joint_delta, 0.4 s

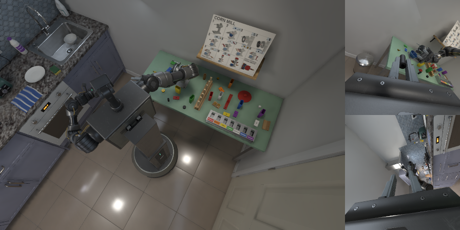R joints -40 64 -21 132 27 29 -48, 332 -271 260, 70 67 25, 9 26 -96, 34. L joints 40 15 -38 110 -63 -6 -99, 452 -85 282, 0 -97 -26, -91 -11 40, 16. Torso joints 867. Base. Camera -501 90 1489, 28 -26 -92, -75 -66 -5

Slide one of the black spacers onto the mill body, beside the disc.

R500499500499500501500500 L499499500500501499499484 B500500500
